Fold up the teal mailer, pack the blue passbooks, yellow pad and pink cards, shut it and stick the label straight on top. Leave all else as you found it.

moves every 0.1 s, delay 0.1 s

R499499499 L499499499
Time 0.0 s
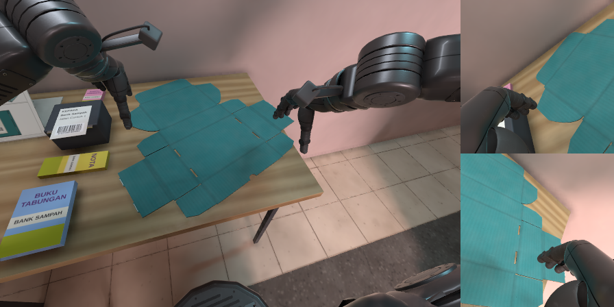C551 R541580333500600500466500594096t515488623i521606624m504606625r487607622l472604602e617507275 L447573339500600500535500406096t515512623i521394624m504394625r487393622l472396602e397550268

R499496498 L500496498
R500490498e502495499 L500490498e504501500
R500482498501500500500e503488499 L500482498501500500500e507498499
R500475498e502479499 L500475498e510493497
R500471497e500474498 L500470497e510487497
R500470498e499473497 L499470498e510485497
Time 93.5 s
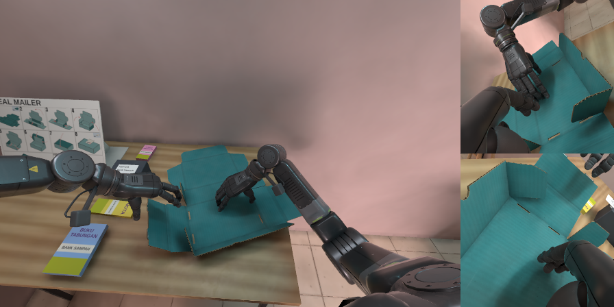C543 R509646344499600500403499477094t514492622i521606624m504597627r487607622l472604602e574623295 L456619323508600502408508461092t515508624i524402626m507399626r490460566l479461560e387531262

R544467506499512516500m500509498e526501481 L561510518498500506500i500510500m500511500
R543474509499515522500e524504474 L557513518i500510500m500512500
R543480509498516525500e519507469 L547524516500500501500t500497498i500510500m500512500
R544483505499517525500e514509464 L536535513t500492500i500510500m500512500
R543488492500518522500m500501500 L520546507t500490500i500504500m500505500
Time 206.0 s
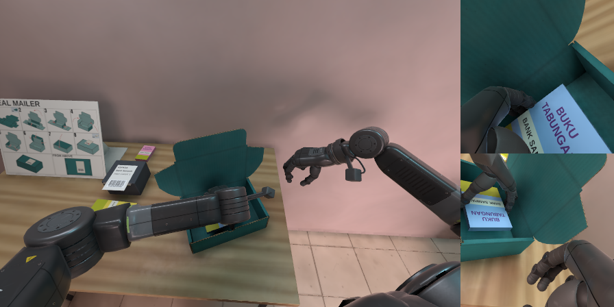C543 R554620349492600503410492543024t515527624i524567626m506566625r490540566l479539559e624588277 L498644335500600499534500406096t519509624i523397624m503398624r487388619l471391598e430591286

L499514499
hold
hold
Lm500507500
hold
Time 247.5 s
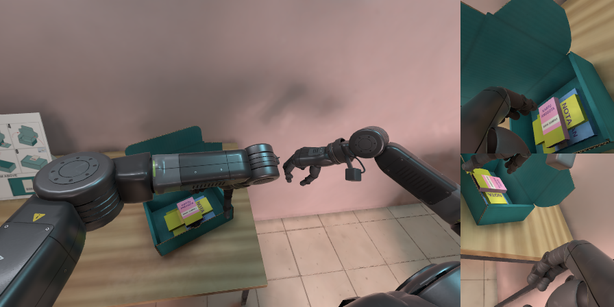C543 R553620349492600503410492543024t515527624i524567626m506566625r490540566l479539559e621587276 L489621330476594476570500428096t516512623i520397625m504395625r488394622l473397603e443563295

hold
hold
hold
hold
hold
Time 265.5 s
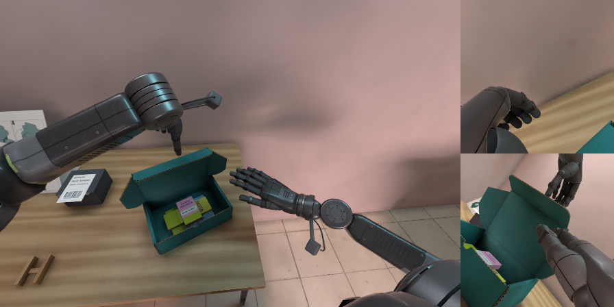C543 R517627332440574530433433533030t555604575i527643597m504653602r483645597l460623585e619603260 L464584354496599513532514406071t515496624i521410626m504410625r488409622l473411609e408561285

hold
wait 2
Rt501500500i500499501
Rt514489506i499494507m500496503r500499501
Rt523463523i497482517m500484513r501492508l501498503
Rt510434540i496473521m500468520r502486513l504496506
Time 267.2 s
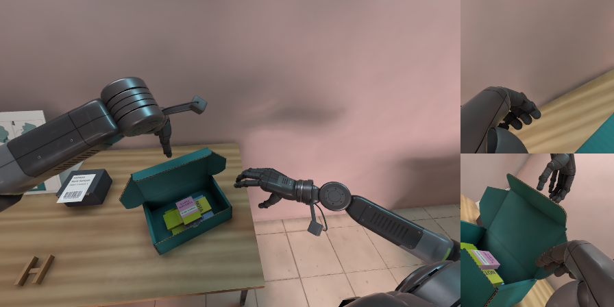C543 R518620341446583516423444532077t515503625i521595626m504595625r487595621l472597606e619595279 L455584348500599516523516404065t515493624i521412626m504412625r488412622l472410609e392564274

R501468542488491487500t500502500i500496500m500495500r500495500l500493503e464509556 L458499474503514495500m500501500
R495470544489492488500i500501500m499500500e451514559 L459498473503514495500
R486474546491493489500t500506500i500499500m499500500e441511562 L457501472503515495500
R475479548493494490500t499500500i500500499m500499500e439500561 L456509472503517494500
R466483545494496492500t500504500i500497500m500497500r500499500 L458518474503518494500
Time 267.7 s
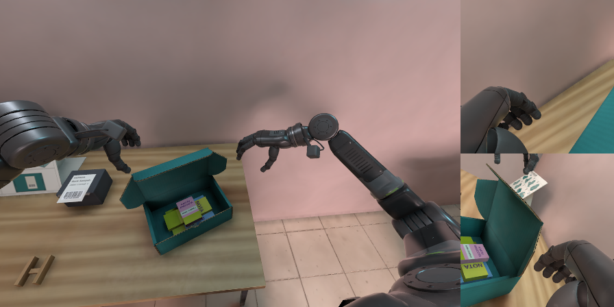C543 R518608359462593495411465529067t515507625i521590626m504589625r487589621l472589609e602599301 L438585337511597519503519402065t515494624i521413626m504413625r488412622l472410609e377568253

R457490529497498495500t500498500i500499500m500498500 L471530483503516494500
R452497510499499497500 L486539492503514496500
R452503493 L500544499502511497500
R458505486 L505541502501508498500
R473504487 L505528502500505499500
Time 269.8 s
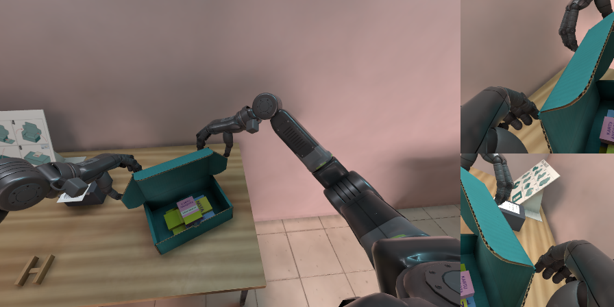C543 R486607364472595486407476527066t515507625i521587625m504587625r487588621l472589609e574599319 L434607335526595518476524406066t515494624i521413626m504413625r488412622l472410609e374579238

R482500485501499501500 L523500507501501500500
R489502484503492503500 L518501501504507500500
R498503483505486507500t502503500 L515502493508514501500t502497501
R505505482509484509500t502504500 L512504486513516503500t503496501
R508507480513486511500t503504500 L512507482516514506500t503495501
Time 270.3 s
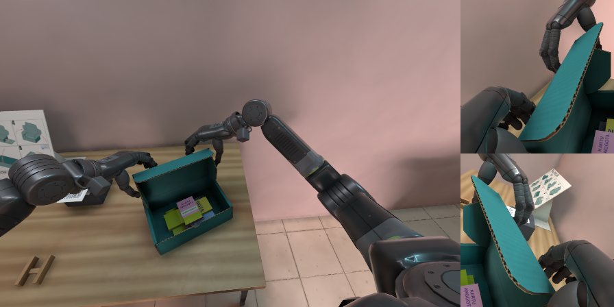C543 R480607358470594487406472518069t514504624i521587625m504587625r487588621l472589609e572602318 L443607337527594519468528409069t513497624i521413626m504413625r488412622l472410609e376581243

R511510478518490512500t503505500 L513511480519509509500t503494501
R512513477520494513500 L514514478521506511500
R513516478522498513500 L514516478522503512500t503495500
R512518480522499512500t503504501 L511517479522502512500t501496500i500501500m500501500r500505500l500504500
R515519485520498511500 L506518479520502511500t500492500i500504500m500502500r500506500l500506500
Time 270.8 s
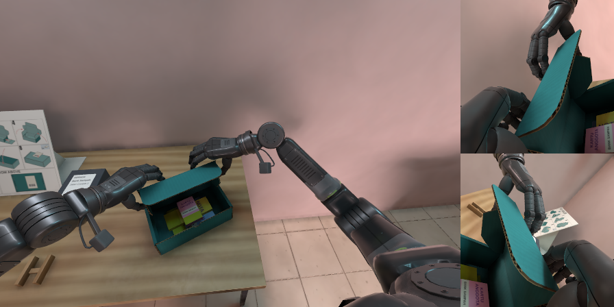C543 R484612349453588507412453493067t515506624i521587625m504587625r487588621l472589609e583611306 L449612329517588544449546427066t515494625i521413626m504413625r488412622l472410609e375588233

R518519491517497509500 L500518479517503509500t500490500i500507500m500503500
R521519494511497506500 L495518479511503507500t500493500i500505500m500502500
R521518495506498503500t501502500 L493518479506502504500t500496500i501505500m500502500r500503500l500502500
R520518495t499499500i500499500 L494518479t500498500i501505500m500503500r500504500l500504500
R517515497t498497500 L494516483t500507500i501499500m500497500r500494500l500494500
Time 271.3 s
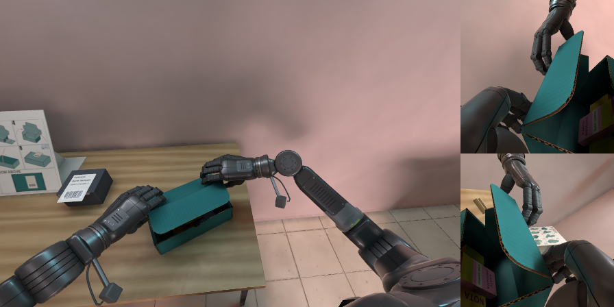C543 R492621345442577525419446478064t517509625i521588625m504587625r487588621l472589609e592617290 L448620320508577563440554441057t515487625i520414625m504415625r488418622l472416609e377596218

R505499508 L489498499i501498500
R493480522i500498500 L483478517
R484467533 L478464530
R481467536500499498500i500499500 L477462533
R474475534500495494500 L482462531498497499500
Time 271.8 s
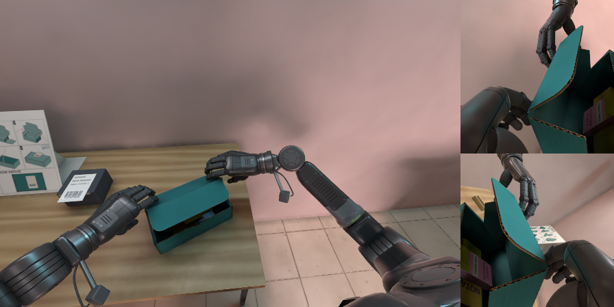C543 R493618351441577525419446478065t515506625i521587625m504587625r487588621l472589609e591616295 L442617322507577563440554441066t515493625i522412625m504413625r488413622l472410609e374590218

R465485530499489490500i500501500 L491463527496493498500
R456499524498483485500 L508473517491486496500
R452511519498480481500 L523483508487480494500e516518541
R452522515498479480500 L532490501485476493500
R456529512499481482500 L534491499485474493500
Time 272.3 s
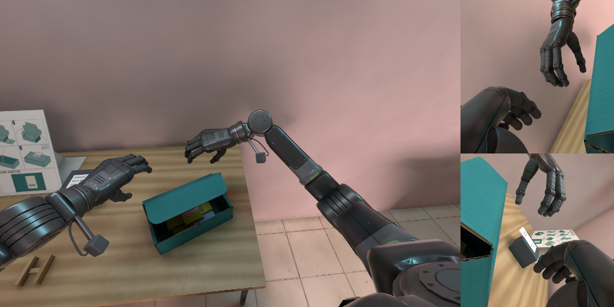C543 R476614364453587513416460462066t515506625i521587625m504587625r487588621l472589609e568604317 L441604332502583555453549427066t515494625i522412625m504413625r488413622l472410609e375586232

R468537506499488488500 L535491498485474494500
R481540501500495494500 L535491498485475494500i499501500
R493530499 L536492498484475494500
R499512499501500500500 L536493498484475494500
L535494498484475493500
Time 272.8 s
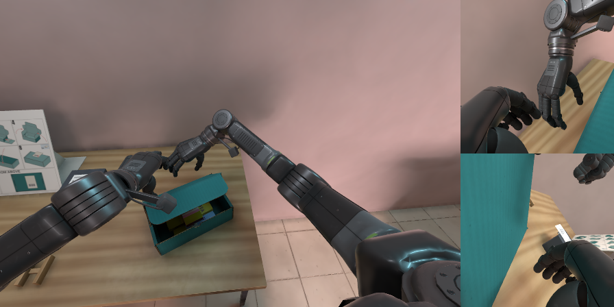C543 R463631366468595504419475447066t515506625i521587625m504587625r487588621l472589609e547597323 L457600331495595531493531405065t514493625i521413625m504413625r488413622l472410609e393594260

R501499499 L534494498484475493500e552488547
L534494498484475493500e542465545
L531493499485476495500e527443541
L520495499490484497500e512452525
Le504475510
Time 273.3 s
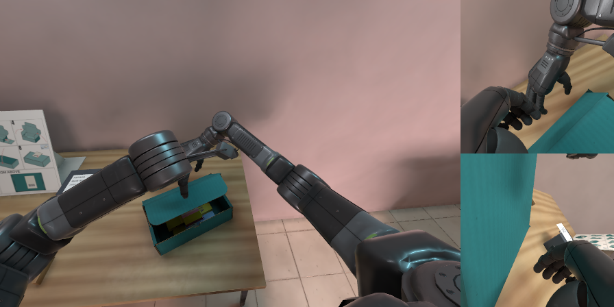C543 R463631366468595505419475447066t515506625i521587625m504587625r487588621l472589609e546598322 L473598330499600504534504406066t515494625i521413625m504413625r488413622l472410609e413583282

hold
L499499498500500499500
hold
hold
hold
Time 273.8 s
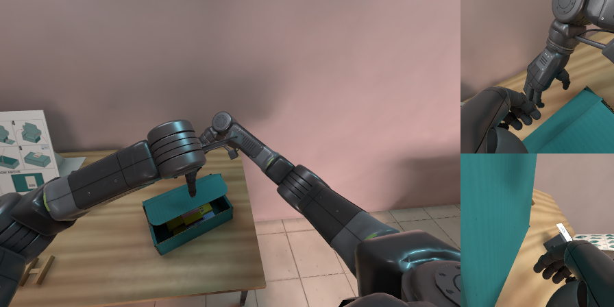C543 R463631366468595505419475447066t515506625i521587625m504587625r487588621l472589609e546598323 L475598330500600500541500409066t515494625i521413625m504413625r488413622l472410609e415577285

R501509496t500501500i500497500m500497500r500497500l500499500 L500501499t500498500i500503500m500503500r500503500l500503500e497497500
R503520492t500506500i500495500m500495500r500495500l500496500 L499504499t500496500i500505500m500505500r500505500l500505500e496495500
R505524488t500508500i500495500m500495500r500495500 L499506499t500496500r500504500e494495499
R506518488t500503500i500495500m500495500r500495500l500496500 L499506499t500499500i500501500m500501500e495494499
R504509491t500503500l500496500 L500505498t500492500i500504500m500502500e496494499
R502503495t500501500i500499500m500499500l500497500 L499506498t500499500i500501500m500501500e495494499
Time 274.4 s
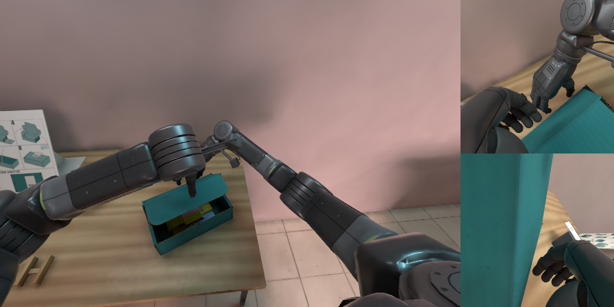C543 R464639363468595505419475447054t515512625i521582625m504581625r487582621l472585609e549602320 L475600330500600500541500409058t515490625i521417625m504417625r488417622l473415609e413575285

Rt500506499i500497500m500499500r500499500 L499506499t500492500i500505500m500503500e497493500
Rt500511498i500494499m500497499 L499507499t500502500i500498500m500499500e496494500
Rt500511498i500493499m500496499 L501512495502500501500m500499500e497494500
R500499499t500496500i500501500m500501500 L504520491503500501500e496495499
Ri501505501m500502501 L506525489506500503500e499494501
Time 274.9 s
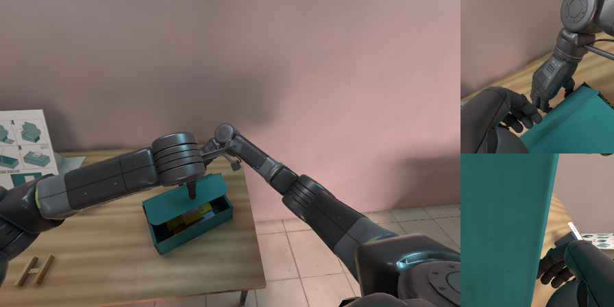C543 R465640362468595504419475447039t515522623i521575625m504577625r487580621l472582609e550603319 L475604329500600501541501409053t515487625i521419625m504418625r488417622l473415609e411572284

L506526488509500504500e503495502
Ri501504500 L506525487515500507500e508501504
L505523487520500509500i501501500e513507505
L504520491525500511500e518509507
Ri500501500 L501517496526500511500e518514505
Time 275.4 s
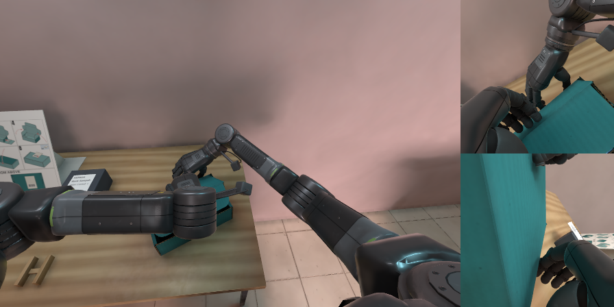C543 R465640362468595505419475447050t515514624i521580625m504579626r487580621l472582609e549603319 L477616325491598520540522411057t515490625i521417625m504417625r488417622l473415609e413571286

L497515504520500508500e510515501
L493515510t500499499e500512497
Ri500500501 L490512515501500500500e492504495
L489510516495500498500t501499500e489500495
Ri501499500 L492506511t501498500e491499496
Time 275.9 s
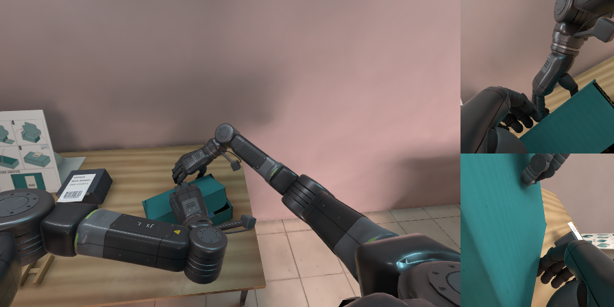C543 R465640362468595505419475447051t515514624i521581625m504579626r487580621l472582609e549603319 L476623328481588543536547419057t514490624i522418625m504417625r488417622l473415609e416576287

hold
L498500501
Lt501495501
hold
Lt501495501
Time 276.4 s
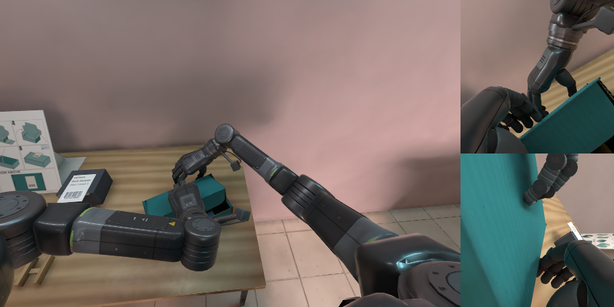C543 R465640362468595505419475447050t515514624i521580625m504579626r487580621l472582609e549603319 L474625331483590539536543417058t515491624i522418625m504417625r488417622l473415609e414576286

hold
Lt500495500
hold
L499500500499499500500
L499503500495499498500t500495500
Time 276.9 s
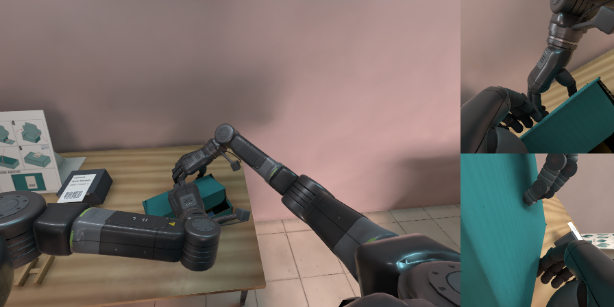C543 R465640362468595504419475448050t515514624i521580625m504579626r487580621l472582609e549603319 L474625331483590539536543417056t515489625i522418625m504417625r488417622l473415609e414576286

L500507500491500496500i499500500
L500509496488500495500
Ri500499500 L501509492487500494500m500501500
L501509490486500494500i500502500r500505500l500504500
L500510489485500494500t500492499i500505500m500505500e493502496
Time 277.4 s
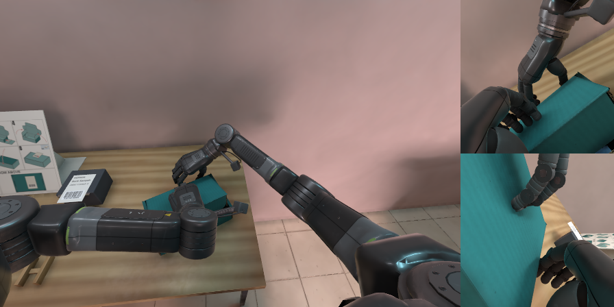C543 R465640362468595504419475448050t515514624i521580625m504579626r487580621l472582609e549603319 L475628329489596525539528412060t515490625i521415625m504413625r488417622l473415609e412577284

L500512489486500494500
R500498499 L501513491488499495500i500506500
R498494503 L501513494490500496500t500492499i500505500l500501500
R497488508 L501512497491500497500t500492499i500506499m500506499r500502500l500502500
R501479510 L500509498494500497500t500496500i500503500r500499500l500501500
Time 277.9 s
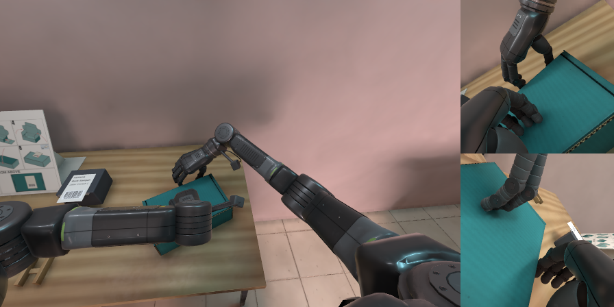C543 R464639363468595504419475447050t515514624i521579625m504579626r487580621l472582609e549603320 L476633325497600507540508409048t516482624i521420625m504416625r488422622l473420609e410579282

R507472509 L500504498t499508501i500497500m500501500r500495500l500497500
R513467508 L501500496t499510501i500495501m500500501
R515466507i500501500 L501495496i500495501l500497500
R516466507 L501490497i500496501l500497500
R515468506 L501484497501500501500i500499500l500498500
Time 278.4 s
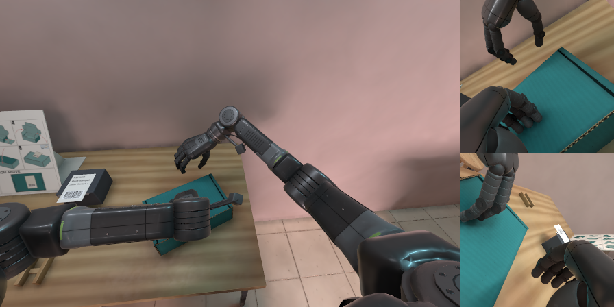C543 R469625368468594505419475447050t515514624i521579625m504579626r487580621l472582609e550597323 L476633325499600504541504409055t515488624i521417626m504417625r488417622l473417609e410580282

R510477504 L502476494507500503500i500501500
L503471492512500505500e507486508
L502478493510500505500
hold
hold
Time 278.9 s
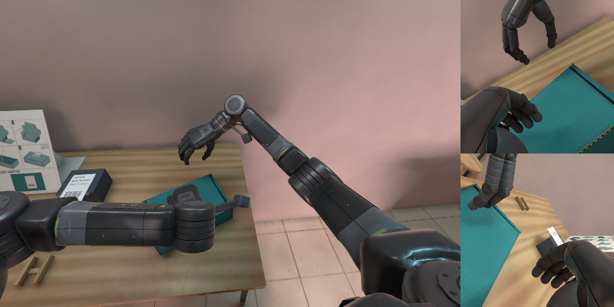C543 R472618369468594505419475447050t515514624i521580625m504579626r487580621l472582609e553594325 L477623323493599516540517410056t515489624i521417626m504418625r488417622l473415609e412575284

L500499499
L500499499
hold
hold
R499499498 L499500498
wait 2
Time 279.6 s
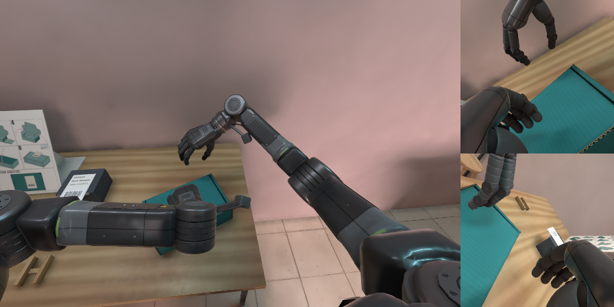C543 R472618369468595505419475447050t515514624i521580625m504579626r487580621l472582609e553594325 L477623323493599515540517410056t515489624i521417626m504418625r488417622l473415609e412575284

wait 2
Lt500503500i499497500m500505498r500501500
Lt500510501i497489501m500518489r500516495l501507501
Lt500517500i496485500m501532472r501532480l504530494
Lt501516499i496482497m502532461r502539457l506544474
Lt501514498i497488497m503518463r502525455l505535454
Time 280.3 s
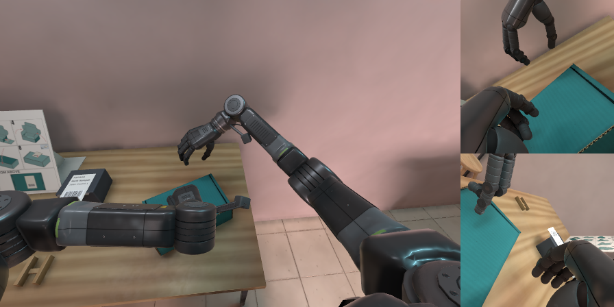C543 R472618369468595505419475447050t515514624i521580625m504579626r487580621l472582609e553594325 L477623323493599515540517410062t515502625i518404626m504445605r488443608l476436607e412575284

Lr501509471l501514462
Lt500504499m500501491l500501480
Lm500500497l501500496
Lr500500495l501500496
Lm500500499r500499496l500499497
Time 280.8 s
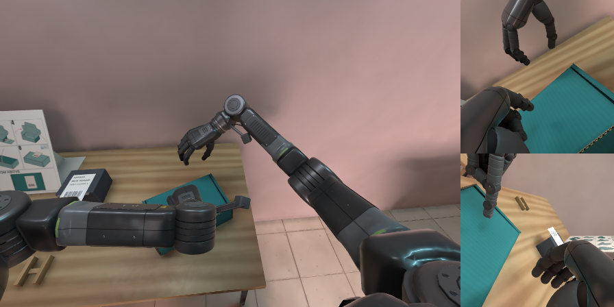C543 R472618369468595505419475447050t515514624i521580625m504579626r487580621l472582609e553594325 L477623323493599515540517410071t515512623i515394624m506456575r490460570l479462563e412575284

R505497497500500497500t500504501i500495500m500495500r500496500l500496500 L491498499502501500500t500492502i500510502l500499497
R519494494500501490500t500504500i500498500m500498500r500495500l500495500 L470498498506503501500t500489502i500516502r500500499l500500499
R533492491500501483500t500501500m500498500r500499500l500499500e523488505 L449497496510504502500t500488501i500516501e451489471
R541491489500502479500t500501500i500499500m500499500r500498500l500499500 L438497495512505503500t500489500i500511500e442486461
R541491487500502479500t500504499i500496499m500497499l500499500 L437497495513505503500t500491499i500511500e443485454
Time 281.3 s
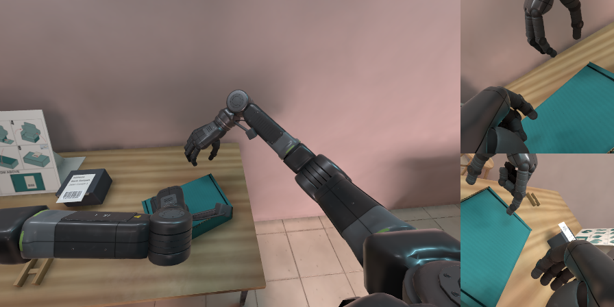C543 R481617367482598505416487448045t515517624i521577626m504577626r487577621l472578609e557592326 L464622322492597524536526410051t516500625i515411626m506456574r490460566l479461560e402573279

R541491488500502479500t500502500i500497500m500498500 L438498496512505503500t500490500i500512500e446487447
R536492490500502482500t500504500i500498500m500498500 L437498496512505503500t500489500i500511500e449488440
R521495494500501489500t500499500m501500500 L438497496512506503500t500489500e456489435
L437498496512506503500t500490500i500505500e461490430
Rt499499500i500501500 L437497497513505503500t500491500i500504500e469491430
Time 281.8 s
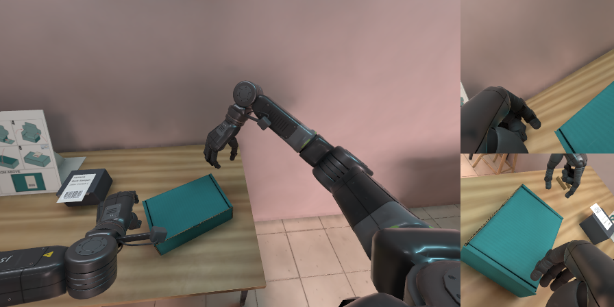C543 R497614363509599506414510451039t516520624i521574625m504574625r488575621l472577609e567587327 L434621322490589544526545415027t516484625i515426626m506456574r490460566l479461560e378567253

R500499499 L438498497513505503500t500498499i500507499m500500499e477494431
Rm499500500 L438497497513505503500t499500500i500501500m499500500e484494434
L438498496512506503500t500499500i500502500
L438497497512505503500t500490498i500508498m500500499r500500498l500500499
L439499497512505503500t500497500i499499500m501500500r500499500l501500500
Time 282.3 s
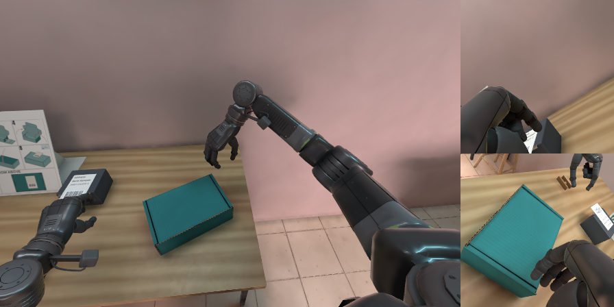C543 R497614364509599506414510451040t515519624i521575625m504574625r488575621l472577609e567586328 L404620321490578562516563424020t515479624i516431625m506456574r490460566l478461560e367564221

L439499499513505503500m500500501
L441505501514505504500m500500501r500500501l500500501e501504485
L453514508516504504500e501511510
L468523515517503503500t500501500
L485529522517502502500
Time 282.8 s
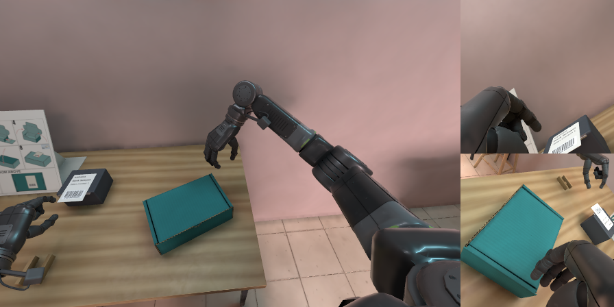C543 R497614364509599506414511450040t515519624i521575625m504574625r488575621l472577609e567586328 L377623323491562578507579439018t515476624i515430625m506456574r490460566l478461560e368565210

L495529521515501501500
L501524515510500501500
L502516507505500501500
L502507502
hold
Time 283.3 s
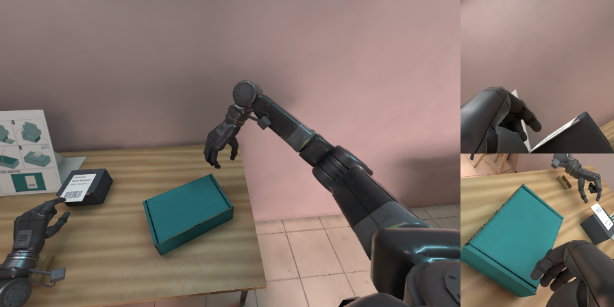C543 R497614363509599506414510450040t515519624i521575625m504574625r488575621l472577609e567586327 L375634330491547588505588453018t515477624i515430625m506456574r490460566l478461560e370577224

hold
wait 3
R502499500 L502498500
hold
hold
L501498500
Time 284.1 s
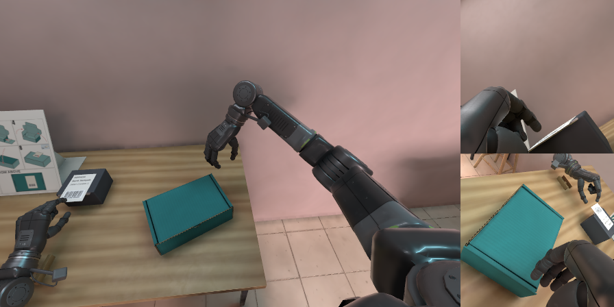C543 R498614364509599506414510450040t515519624i521575625m504574625r488575621l472577609e567586328 L375635331491547588505588453018t515477624i515430625m506456574r490460566l478461560e371578225

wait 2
L501499507
L500499515
L500498520
L500498519
L500498512
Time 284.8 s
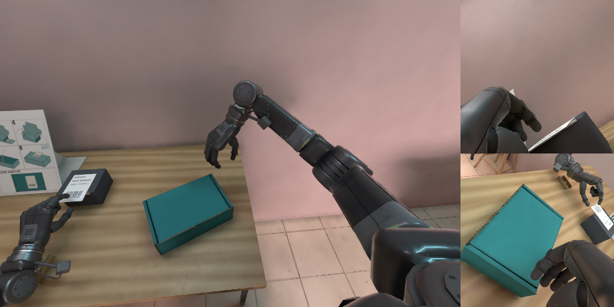C543 R498614364509599506414511450040t515519624i521575625m504574625r488575621l472577609e567586328 L375635336491547588505588453018t515477624i515430625m506456574r490460566l478461560e372579229

hold
R501499499
hold
hold
L501499500t500495500i500505500
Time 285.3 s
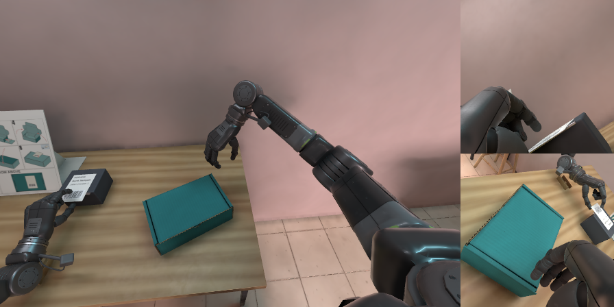C543 R498614364509599506414510450040t515519624i521575625m504574625r488575621l472577609e567586328 L374634339491547588505588453018t515477624i515430625m506456574r490460566l478461560e372579231

hold
Lt500495500i500506500
Lt500496500i500506500
Lt500496500i501506500
Lt500496500i501506500
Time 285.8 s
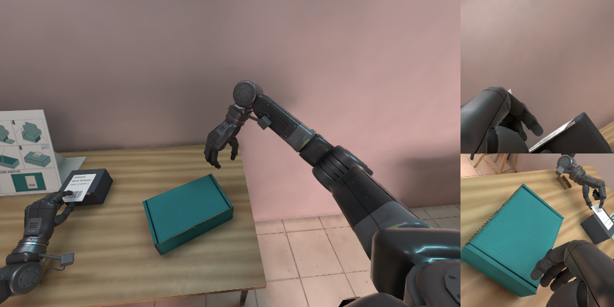C543 R498614364509599506414510450040t515519624i521575625m504574625r488575621l472577609e567586328 L374635339491547588505588453008t515470624i515437626m506457574r490460566l478461560e372580231

Lt500496500i501506500
Lt500496500i501506500
Lt500496500i501506500
Lt500496500i501506500
Lt500495500
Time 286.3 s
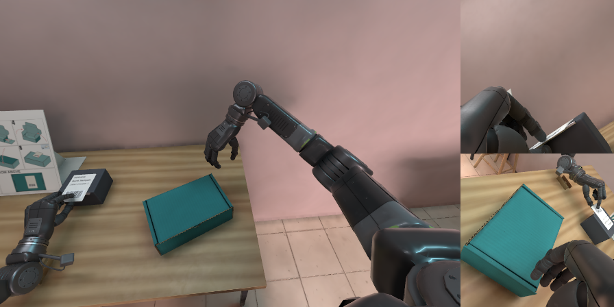C543 R498614364509599506414510450040t515519624i521575625m504574625r488575621l472577609e567586328 L374635339491547588505588453000t515464624i517446626m506457574r490460566l478461560e372580231

Lt500495500i500501499
Lt500497499i500506498
Lt501489495i502514495m500500498r500500498l501500498
Lt502481492i504521491m500500497r500500497
Lt502478491i504522490m500500497r500500497l501500497
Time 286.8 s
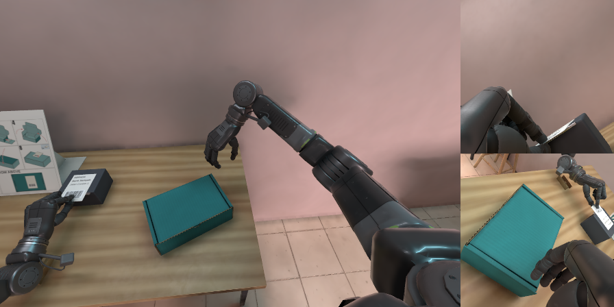C543 R498614364509599506414510450040t515519624i521575625m504574625r488575621l472577609e567586328 L374634339491547588505588454000t515462624i517449625m506456573r490460565l479461559e372580231

Lm500500497r500500497
L501501498t502481492m500500497r500500497l501500497
L501497497m500500497r500500497
L502492494m500500497r500500497l500500498
L502487491m500500497r500499497l500500498e495489491
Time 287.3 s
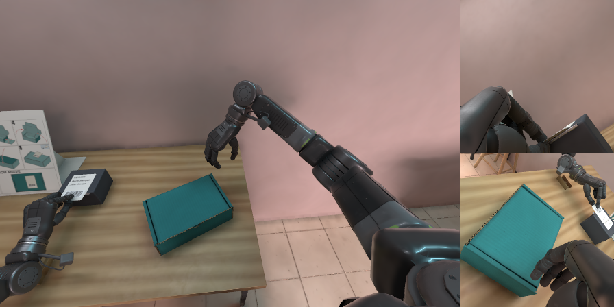C543 R498614364509599506414510450040t515519624i521575625m504574625r488575621l472577609e567586327 L374633339491547588505588454000t515460624i517449625m506456568r490460561l479461555e372579231

R502498498500500500500 L502484486
R502498498 L502479484m500500497r500499498l500499498
L502477484
L502473486
L502469488t503483493m500499498r500499499l500499499
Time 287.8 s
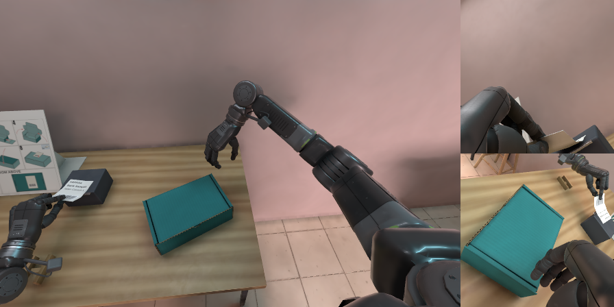C543 R498614364509599505414510450040t515519624i521575625m504574625r488575621l472577609e567586328 L375625333491547588505588453000t515459623i517450625m506456564r490459557l479460552e369574224

L505460492
L511456496500499500500
R501499499 L529462501501496500500r499499499l500499499e498489493
L548476503501494500500e500498510
L561489505500493500500e502507524
